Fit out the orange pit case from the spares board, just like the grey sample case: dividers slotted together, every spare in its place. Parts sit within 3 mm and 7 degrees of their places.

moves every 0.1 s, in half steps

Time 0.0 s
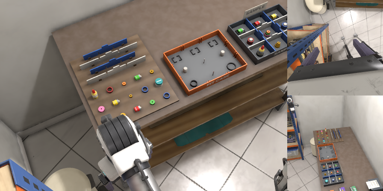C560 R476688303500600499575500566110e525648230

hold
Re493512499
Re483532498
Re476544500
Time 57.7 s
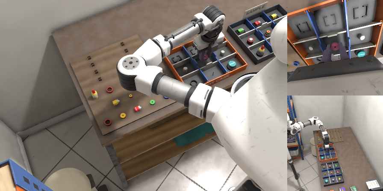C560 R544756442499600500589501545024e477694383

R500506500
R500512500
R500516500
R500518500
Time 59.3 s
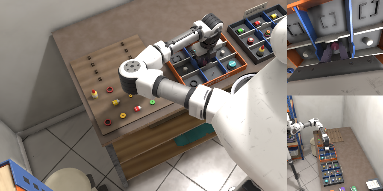C560 R544766442499600500589501545025e477699382

hold
hold
R499492501
R499480501e497484500
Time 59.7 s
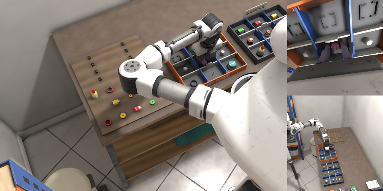C560 R543765442499600500589501545034e477699382

R500462500e496472502
R501444499
R488440489
R466450472
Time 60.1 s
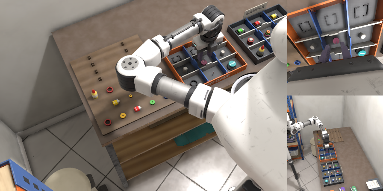C560 R542754440499600500589501545034e476693382

R443468453
R430484440e463486408
R422496434e463488392
R418500430e469494381
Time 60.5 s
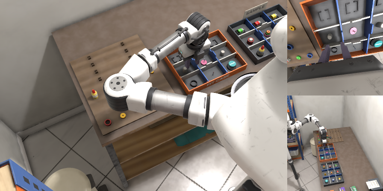C560 R529751429499600500589501545034e468690363

R417500428e477492378
R417500428e487490379
R418502430e495492378
R418500430e505492382
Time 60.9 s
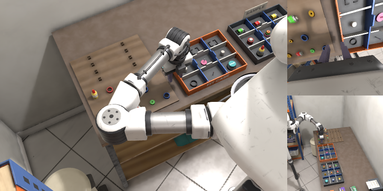C560 R509751412499600500589500545034e465689337

R417502431e513490383
R418508432e520496390
R427518438e523502404
R440534447e523508423
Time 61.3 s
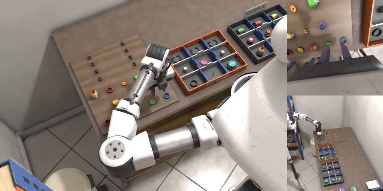C560 R495753399500600500589500545034e469688313

R458542463
R477538481
R491526495
R499510499500500500500
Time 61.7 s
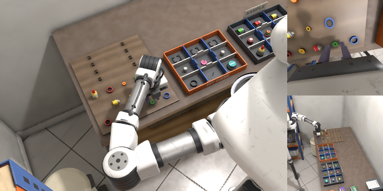C560 R489761394500600500589501545034e472691307

hold
R500500500
hold
R501506501
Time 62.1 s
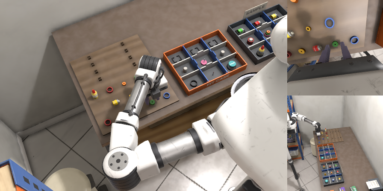C560 R489761394500600500589500545034e472691307

R503512500
R500518500
R500520500
R500516500
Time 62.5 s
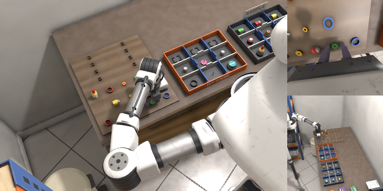C560 R489764394500600500589500545034e472693307

R500508500
hold
hold
R500500500500500500466
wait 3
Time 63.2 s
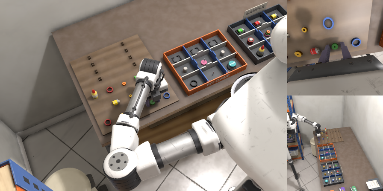C560 R489765394500600500589500545032e472694307

hold
hold
hold
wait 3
R500486500
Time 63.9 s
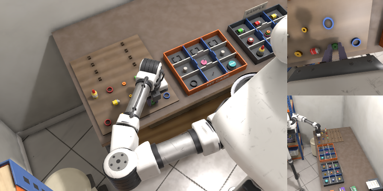C560 R489765394500600500589500545019e472694307

R503470503
R513452512
R528442523e487470534
R548448539e479474555
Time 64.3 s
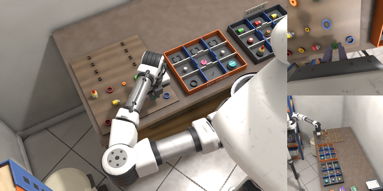C560 R492756397500600500589501545019e470689310

R564462554e476486582
R576480565e477498604
R582494570
R585500573
